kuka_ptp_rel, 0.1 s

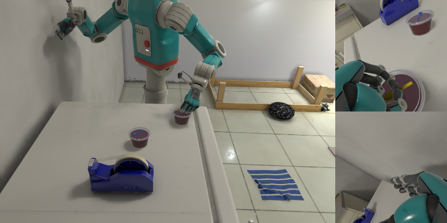R joints 21 45 -6 132 -118 48 -68, 354 -89 1129, 25 97 7, 91 -20 -37, 63, tips 10 -8 81, 14 69 82, 3 70 83, -8 70 80, -19 69 68. L joints -46 15 45 129 51 -50 29, 181 315 891, 32 -35 -88, -72 -69 1, 0, tips 13 -24 72, 14 -33 73, 5 -30 44, -6 -27 39, -14 -27 36. Torso joints 409. Camera 790 805 1371, -63 -57 -53, -69 72 4

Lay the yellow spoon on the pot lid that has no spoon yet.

L: GRIP(3.1)
L: SET_thumb({thumb_x 0.0, thumb_y 2.6, thumb_z 0.4})
L: SET_index({index_x 0.0, index_y -2.6, index_z 0.4})
